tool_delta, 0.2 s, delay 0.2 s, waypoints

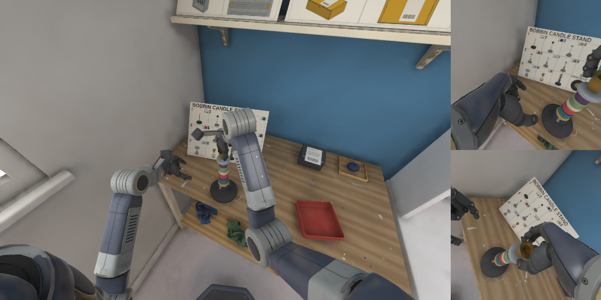R -8 442 436, 0 100 -1, -21 1 98, 39, tips 15 20 124, 24 73 125, 6 74 126, -10 40 65, -22 40 58. L -154 507 407, 59 77 25, 39 0 -92, 44, tips 15 -6 125, 15 -87 125, 6 -43 75, -10 -40 66, -21 -39 60. Base. Camera 706, 0 70 71, 100 0 0

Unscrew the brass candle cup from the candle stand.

R501500501500499550501t500500500i500500500m500499500r500500501l501499501 L500499500t500500500i500500500m500500499r500500500l499500500 B500500500
